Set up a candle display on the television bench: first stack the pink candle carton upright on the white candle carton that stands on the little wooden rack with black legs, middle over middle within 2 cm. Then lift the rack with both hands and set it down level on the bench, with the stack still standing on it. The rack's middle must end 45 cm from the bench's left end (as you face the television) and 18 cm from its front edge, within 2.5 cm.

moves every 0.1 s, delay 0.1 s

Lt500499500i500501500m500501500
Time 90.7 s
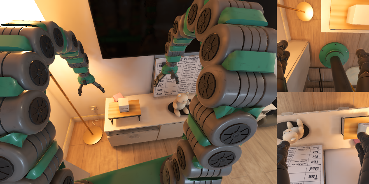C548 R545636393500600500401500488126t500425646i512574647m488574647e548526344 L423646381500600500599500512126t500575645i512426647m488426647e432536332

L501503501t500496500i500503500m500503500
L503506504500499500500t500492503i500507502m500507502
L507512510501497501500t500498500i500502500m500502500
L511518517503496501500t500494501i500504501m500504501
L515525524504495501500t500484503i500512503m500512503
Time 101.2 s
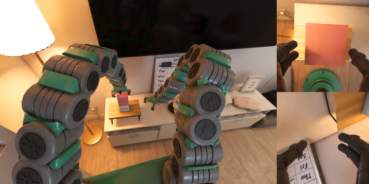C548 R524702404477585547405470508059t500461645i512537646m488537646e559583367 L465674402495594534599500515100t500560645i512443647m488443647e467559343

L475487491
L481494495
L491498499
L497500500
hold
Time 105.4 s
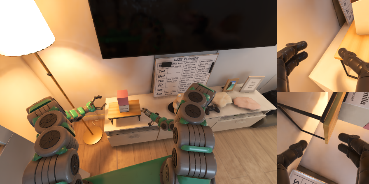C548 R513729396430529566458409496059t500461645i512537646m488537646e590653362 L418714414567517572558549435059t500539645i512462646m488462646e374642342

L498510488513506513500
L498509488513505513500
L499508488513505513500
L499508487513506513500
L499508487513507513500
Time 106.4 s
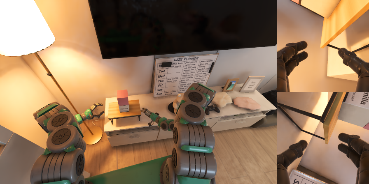C548 R513729396430529566458409496059t500461645i512537646m488537646e590653362 L417723399573520565509592461059t500539645i512462646m488462646e374649336

L500506488512508513500
L502506488512508512500
L502506489512508512500e507502498
L501505490510507511500
L502504491508507510500
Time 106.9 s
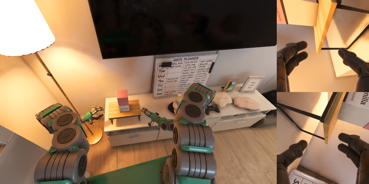C548 R513729396430529566458409496059t500461645i512537646m488537646e590653362 L417727393577524559483597483059t500539645i512462646m488462646e375651335

L502504494506505507500
L502503496504503504500e497499501
hold
hold
L499499500500501500500
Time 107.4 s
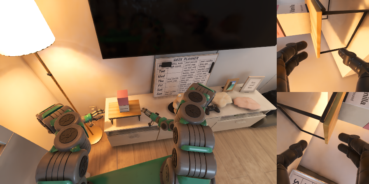C548 R513729396430529566458409496059t500461645i512537646m488537646e590653362 L418729390579528555471595494059t500539645i512462646m488462646e376650335

hold
Rt500502500i500498500m500498500 L500500500t500498500i500502500m500502500
R498500502t500508500i500492500m500492500 L504501501t500492500i500508500m500508500
R495501505t500512500i500488500m500488500 L507501503t500488500i500512500m500512500
R489502511t500512500i500488500m500488500 L514502507t500488500i500512500m500512500
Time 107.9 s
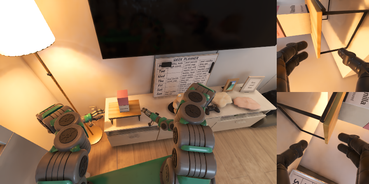C548 R512729397431529566458409496056t500463645i512536646m488536646e590653362 L419729390579528555471595494056t500537645i512464646m488464646e376650335

R483502516t500503500i500498500m500498500 L520502512t500497500i500502500m500502500
R479501518t500511497i500492498m500492498 L524501515t500489497i500509498m500509498
R478501519t500503500i500497500m500497500 L525501516t500497500i500503500m500503500
R481501518t500509498i500493499m500493499 L522501515t500491498i500507499m500507499
R484500515t500498502i500501501m500501501 L518500513t500502501i500499501m500499501
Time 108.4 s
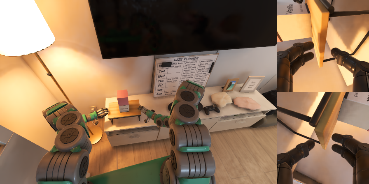C548 R505730404430529565458409495032t500476644i512525646m488525646e576651370 L428730395579527554471596494032t500524645i512475646m488475646e383650341

R490500510t500504500i500497500m500497500 L514499509t500502501i500500501m500500501
R495500506t500497502i500501501m500501501 L509499505
R498500503 L504500503
hold
Rt500498500
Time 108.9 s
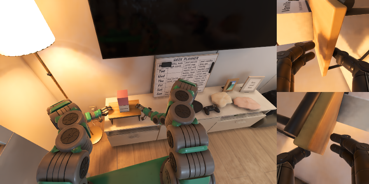C548 R498730410430529565458409496026t500478645i512522646m488522646e568650373 L435730401579528555471595494029t500524645i512477647m488477647e387650345

R500500500
hold
hold
hold
L499500499
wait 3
Rt500505500i500495500m500495500 Lt500495500i500505500m500505500
hold
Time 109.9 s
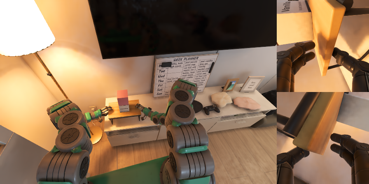C548 R498730410430529566458409496030t500476646i512522647m488522647e568650373 L435730400579528555471595494029t500524646i512477647m488477647e387650344

Rt500505500i500495500m500495500 Lt500495500i500506500m500506500
Rt500505500i500495500m500495500 Lt500495500i500506500m500506500
Rt500505500i500495500m500495500 Lt500495500i500506500m500506500
Rt500505500i500498500m500495500 Lt500495500i500506500m500506500
Rt500501500i500500499m500495500 Lt500495500i500506500m500506500
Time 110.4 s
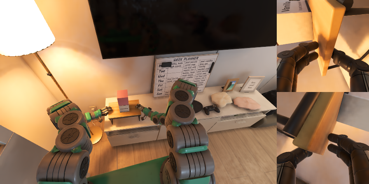C548 R498730410430529566458409496017t500483646i512517647m488516647e568650373 L435730400579528555471595494015t500517646i512485647m488485647e387650344

Rm500495500 Lt500500499i500501500m500506500
Rm500495500 Lt500500499m500506499
Rm500494500 Lt500490496i500509496m500507497
Rm500494499 Lt500479491i500517493m500513493
Rt500506498i500497499m500497498 Lt500471485i500523489m500520489
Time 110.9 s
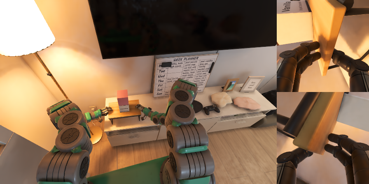C548 R498730410430529566458409496013t500483646i512517646m488509647e568650373 L435730400579528555471595494009t500515645i512487647m488490647e387650344

Rt500516493i500489496m500490494
Rt500525487i500482493m500483490
R500499500t500525487i500482493m500481491
R500497499t500525487m500481491 L500498500
R501495499500500500500t500526486i500482492m500481490 L500495500
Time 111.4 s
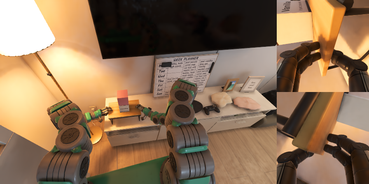C548 R498730410430529566458409496009t500485645i512515646m488507646e567650373 L435730400579527555471596494007t500514645i512488647m488491646e387651344

R501492500 L500491500
R500491501 L500491500
R500493500 L499493500
R500495500 L499495499
hold
